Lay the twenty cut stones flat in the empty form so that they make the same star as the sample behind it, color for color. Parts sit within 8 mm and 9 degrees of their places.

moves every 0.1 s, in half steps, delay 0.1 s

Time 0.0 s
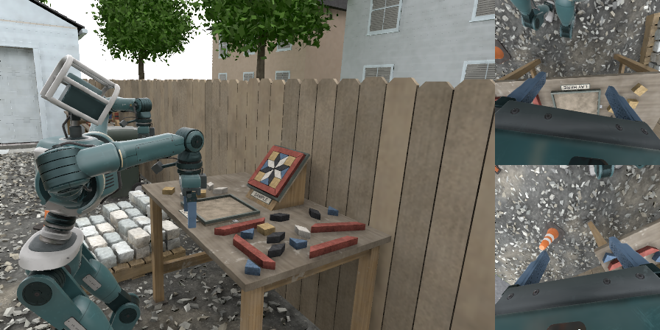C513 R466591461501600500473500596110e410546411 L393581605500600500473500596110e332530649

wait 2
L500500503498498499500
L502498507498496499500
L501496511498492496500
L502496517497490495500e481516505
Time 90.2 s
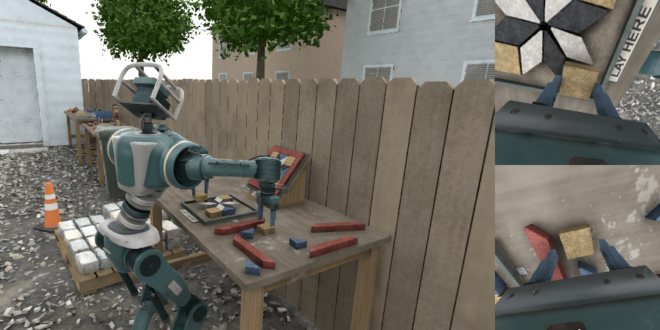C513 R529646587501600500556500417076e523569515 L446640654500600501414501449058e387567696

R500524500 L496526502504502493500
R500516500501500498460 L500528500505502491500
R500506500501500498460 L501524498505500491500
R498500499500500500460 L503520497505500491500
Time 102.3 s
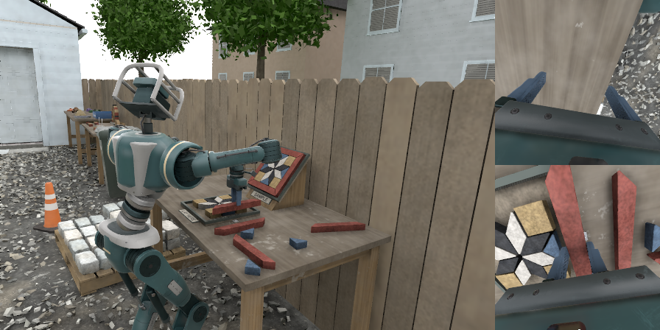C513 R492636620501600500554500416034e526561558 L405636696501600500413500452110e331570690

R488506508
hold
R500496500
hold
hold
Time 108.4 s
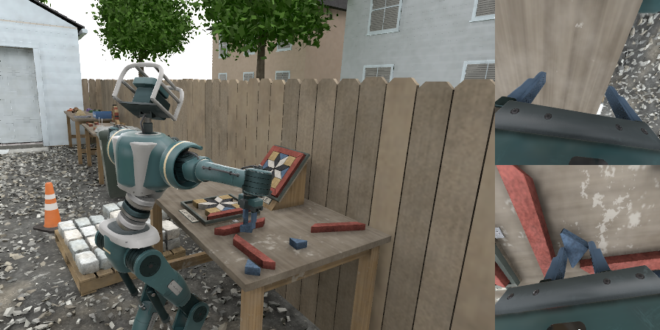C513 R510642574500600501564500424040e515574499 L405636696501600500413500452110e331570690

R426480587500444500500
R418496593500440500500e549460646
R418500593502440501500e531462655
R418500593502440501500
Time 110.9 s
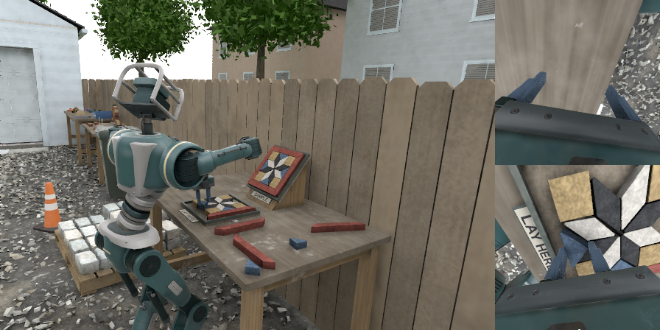C513 R455644636511599507584487553040e508566595 L405636696501600500413500452110e331570690

R502510501502500494500
R502506501
R500504500
hold
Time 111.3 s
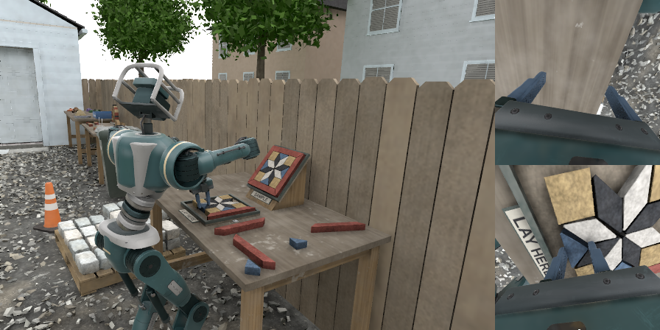C513 R455647637515598509583483552040e507566596 L405636696501600500413500452110e331570690

hold
R500500500
hold
R500500500500500500510
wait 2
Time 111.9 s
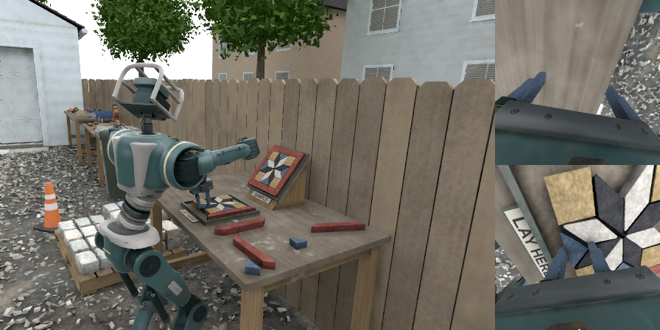C513 R455647637515598509583483552047e507566596 L405636696501600500413500452110e331570690

hold
R501496498
R508480494500498500500
R521462484499496502509
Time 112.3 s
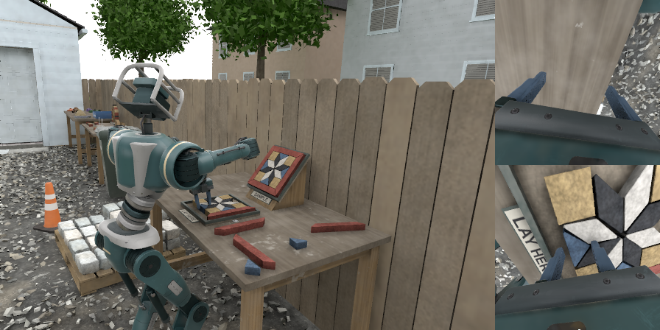C513 R455646636515598509583483552050e508565595 L405636696501600500413500452110e331570690

R553466458499490502500
R582480435497484503500e567476399
R596492424497482503500e570482376
R599498420497482503500e559492365
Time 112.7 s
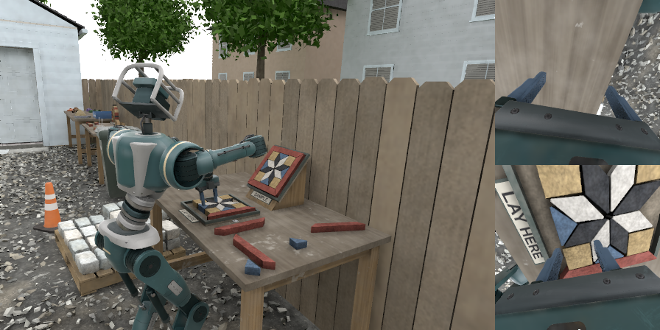C513 R468640626513599509579485560059e520560576 L405636696501600500413500452110e331570690

R597502419497482503500e546500359
R597500419496482505500
R597500419495482503500
R597502419496482502500
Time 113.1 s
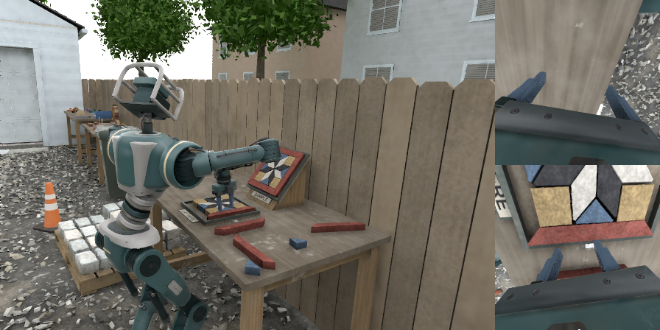C513 R489640609508599509570488570059e527562544 L405636696501600500413500452110e331570690

R599500420496482502500
R599500420496480502500
R599502420496480502500
R599502420496480502500
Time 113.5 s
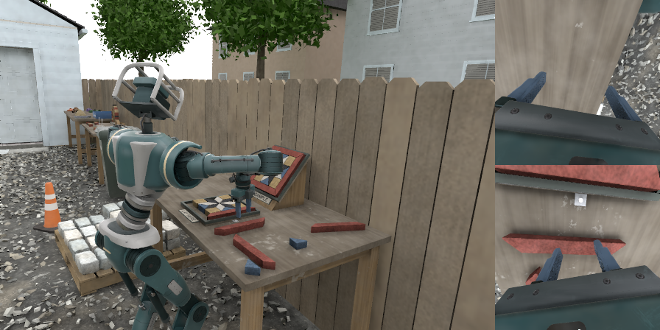C513 R510640592505600507560491579059e523568514 L405636696501600499413500452110e331570690

R600500419494482501500
R600500419494482501500
R599500420494480501500
R599500420494480501500
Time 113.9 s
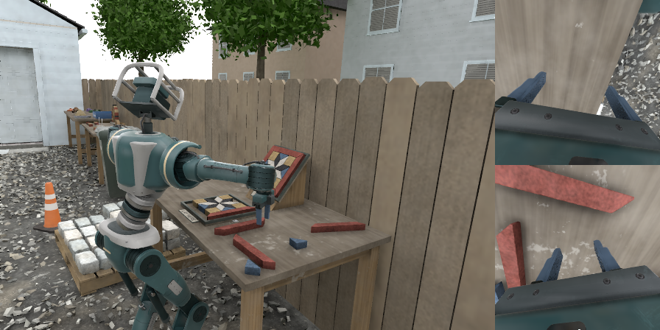C513 R531640575503600505549494587059e514574498 L405636696501600500413500452110e331570690

R599500420494480501500
R596502421496482502500
R585508430497484500500
R570514443496486499500
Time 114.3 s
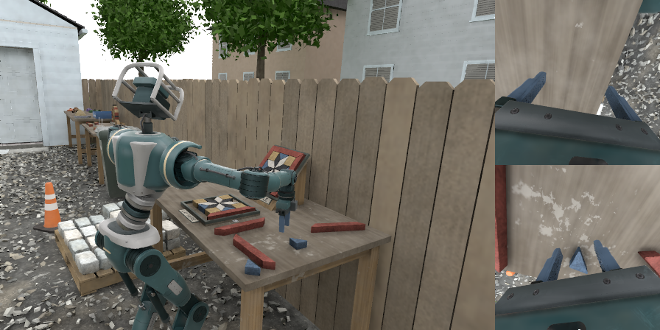C513 R549641560501600503538497592059e511576494 L405636696501600500413501452110e331570690

R546518463496490499500
R525520482498494499500
R509514495
R501504498
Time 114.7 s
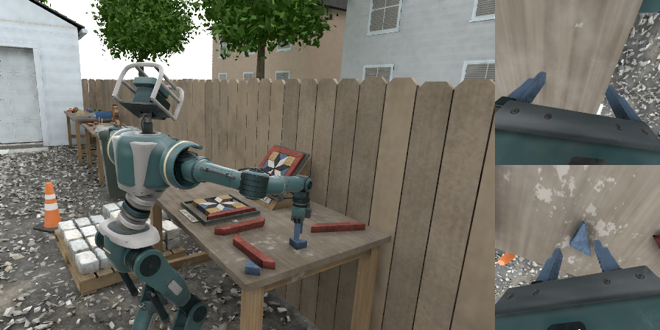C513 R560645552500600501531499595059e511576495 L405636696501600500413500452110e331570690

hold
hold
R499512504
R496524507
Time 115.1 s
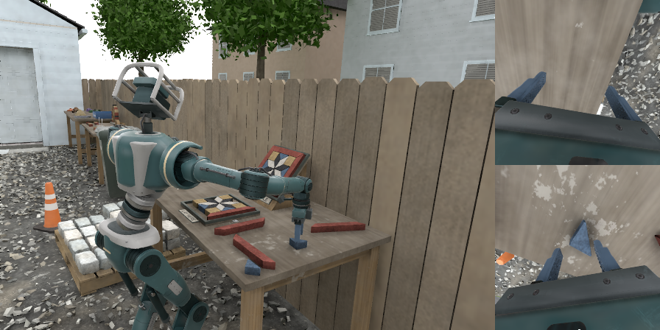C513 R560645552501600501531499595059e511576495 L405636696501600500413500452110e331570690

R498526506
R499520502
hold
hold
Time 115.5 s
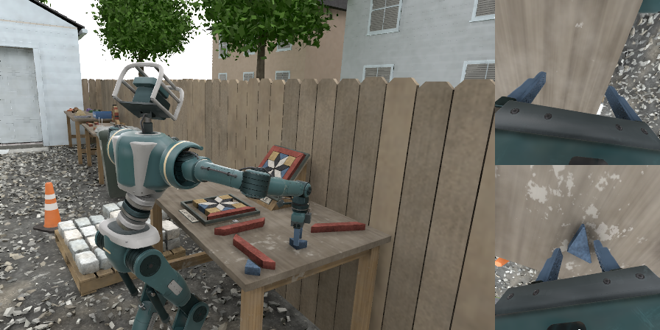C513 R559650553501600501531499595059e512576496 L405636696501600500413500452110e331570690

hold
R500500500500502500460
R500500500500502500460
R500500500500500500460
R500500500500500500460
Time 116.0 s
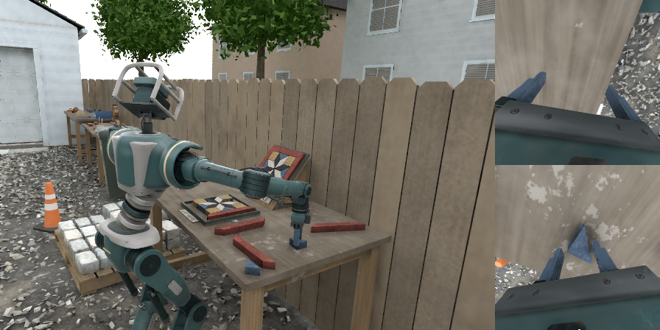C513 R559650553501600501532499595044e512576496 L405636696501600500413500452110e331570690

R500500500500500500460
hold
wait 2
R500474500500500500504
R496448507
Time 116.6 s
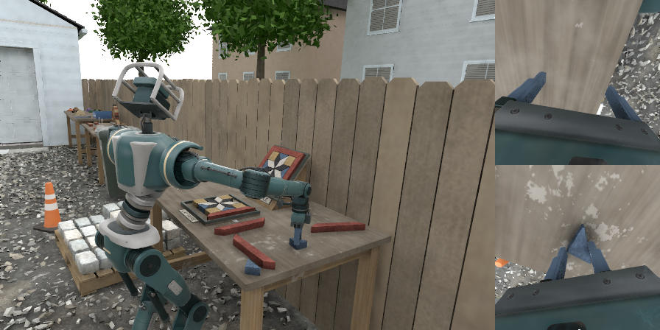C513 R559649552501600501532499595039e512576495 L405636696501600500413500452110e331570690

R476432532500494500500
R453436557500488500500
R433458582500482500500
R420484595499478502500
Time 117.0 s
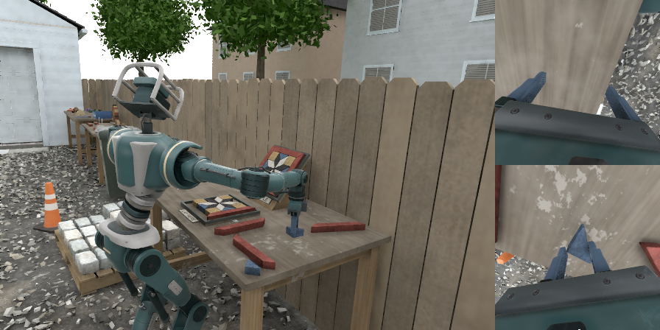C513 R553636561502600501526499597040e513574497 L405636696501600500413500452110e331570690

R413496600499476502500e532478552
R412500601502478501500e536474566
R414498602502478501500e537472572
R414500602502478501500e537474587
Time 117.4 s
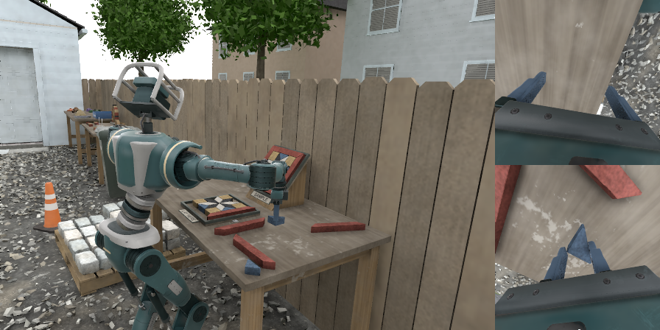C513 R534635582501600500510500600040e521569511 L405636696501600500413500452110e331570690

R415500601502478501500e533472602
R415500601502476501500
R414500602500476500500
R414500602500478500500
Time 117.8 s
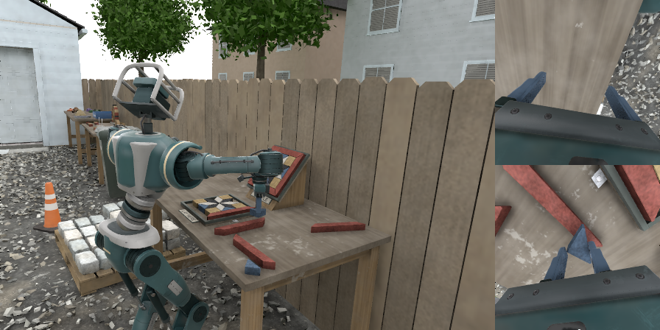C513 R516635603501600500492500600040e527564534 L405636696501600500413500452110e331570690

R415500601502478501500e499484628
R415498601502478501500
R415498601503478500500
R414500602503476500500
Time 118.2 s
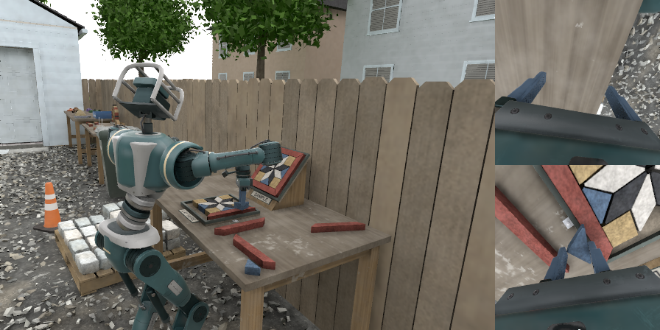C513 R500635622501600500478500598040e527562555 L405636696501600500413500452110e331570690

R415500601500476500500
R415500601500478500500e446502616
R414498602502478501500e437502609
R416498599503478500500
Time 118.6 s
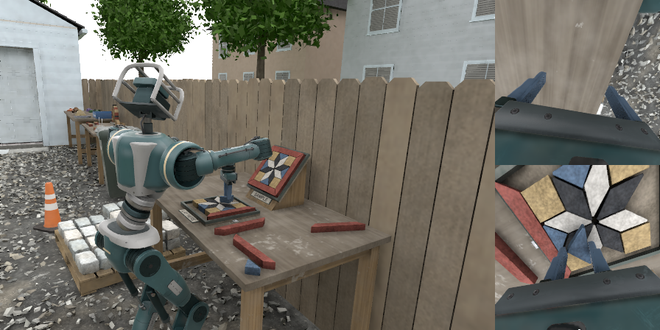C513 R479636646501600500460500592040e514563587 L405636696501600500413500452110e331570690

R426502587501480498500
R441506573501484498500
R458510551502488501500
R476512532502492501500
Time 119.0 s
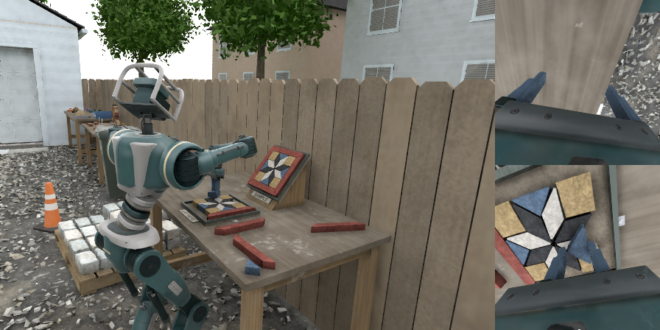C513 R465636662501600500449501586040e503566600 L405636696501600500413500452110e331570690

R491508514
hold
hold
hold
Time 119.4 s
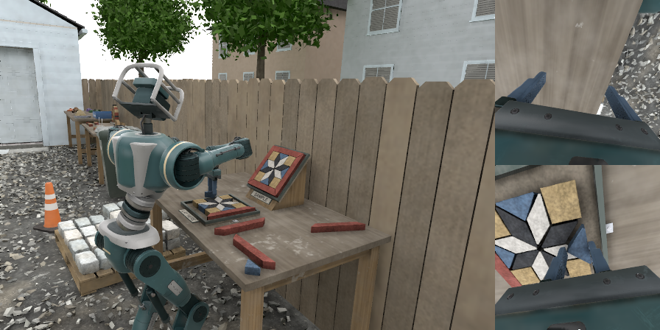C513 R461638666501600501446500584040e499568603 L405636696501600500412500452110e331570690

hold
R500504500498500499490
R498510499497500497500
R497520500491500495500
R499526502488500493500
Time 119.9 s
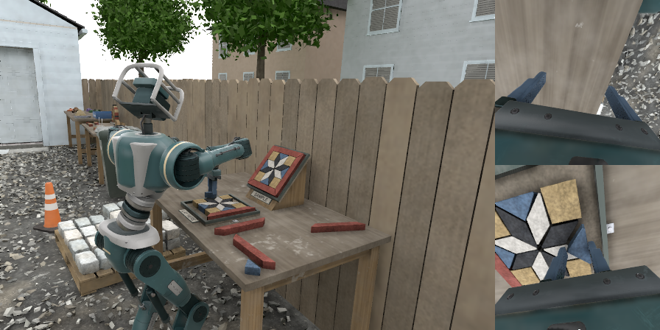C513 R461639666502600500446501584039e499568604 L405636696501600500413500452110e331570690

R500528500488500493500
R501524498491500492500
R501516498492500494500
R501512498
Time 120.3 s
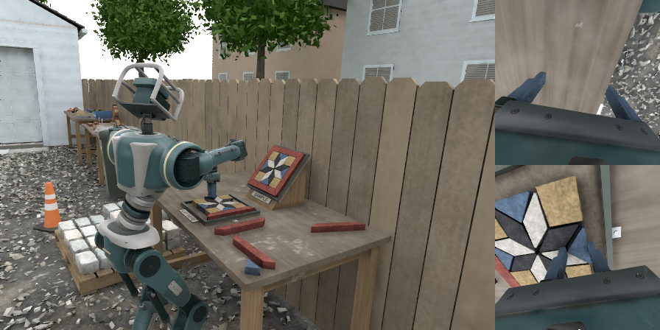C513 R461645666507599491447512584039e493572609 L405636696501600500413500452110e331570690

R501508498
R501506498
hold
hold
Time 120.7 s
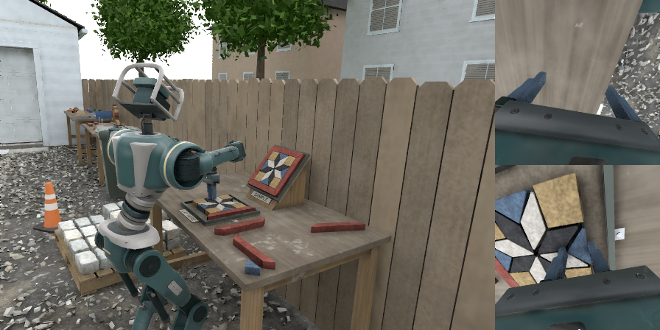C513 R462647666508599490447513584039e493572609 L405636696501600500413500452110e331570690

R500502500498500499510
hold
hold
hold
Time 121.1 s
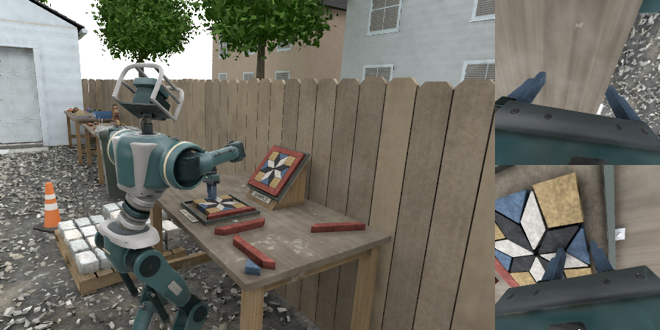C513 R462647666508599489447514583049e492573609 L405636696501600500413500452110e331570690

R504488495
R510466485502500501500
R526458459503500503503
R548466423503500503500
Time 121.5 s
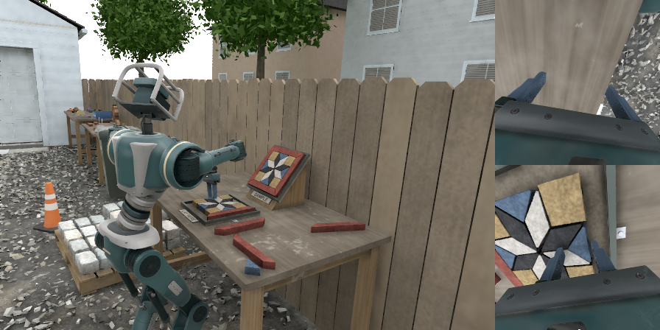C513 R462644665508599489447513583049e494570608 L405636696501600500413500452110e331570690

R561478397505500504500
R566486388505500504500e589468394
R564490387503502505500
R567492387502502504500
